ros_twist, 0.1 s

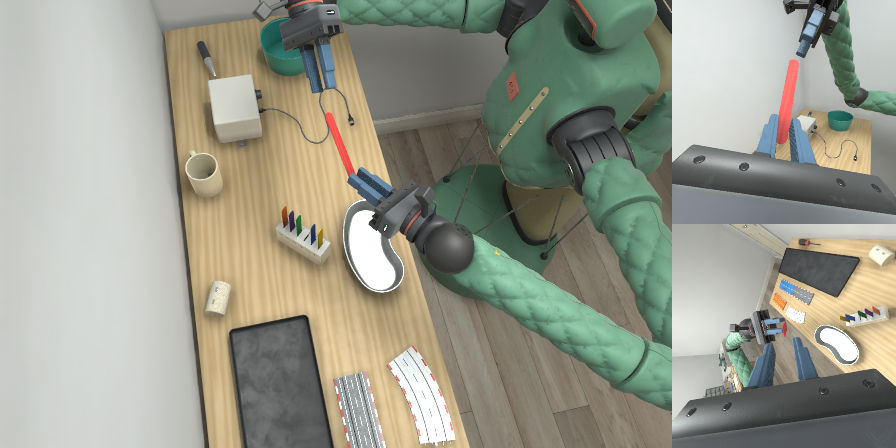R 686 128 492, -7 82 -57, 58 -43 -69, 26. L 648 272 392, 58 -82 -3, -78 -54 -32, 17. Camera 820 757 1255, -12 -42 -90, -98 21 3

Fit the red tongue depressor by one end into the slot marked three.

right_twist: {linear: {x: -0.013, y: 0.053, z: -0.054}, angular: {x: 0.00, y: 0.00, z: 0.00}}
right_gripper: {position: 0.026}
left_twist: {linear: {x: 0.000, y: 0.000, z: 0.000}, angular: {x: 0.00, y: 0.00, z: 0.00}}
left_gripper: {position: 0.000}
